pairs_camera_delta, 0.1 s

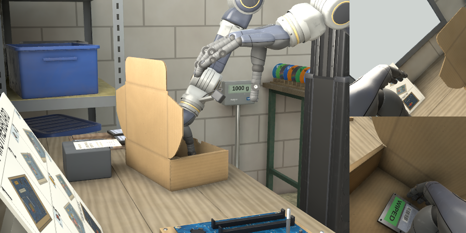R 1 119 1175, 5 99 12, -87 11 -48, 85, tips 15 -3 124, 21 96 125, 4 97 126, -13 96 122, -27 94 107. L 99 -64 860, -42 89 17, 91 41 7, 96, tips 15 12 123, 21 -106 124, 4 -106 125, -13 -107 122, -28 -104 102. Base. Camera 1186, -1 -98 -19

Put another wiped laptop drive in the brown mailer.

R: position x=+0 y=-5 z=-1 grip=+1 thumb thumb_x=+0 thumb_y=+0 thumb_z=+0 index index_x=+0 index_y=+0 index_z=+0 middle middle_x=+0 middle_y=+0 middle_z=+0 ring ring_x=+0 ring_y=+2 ring_z=+0 little little_x=-1 little_y=+3 little_z=-2 | L: position x=+0 y=+0 z=+0 | base forward=+0 left=+0 turn_left=+0.0
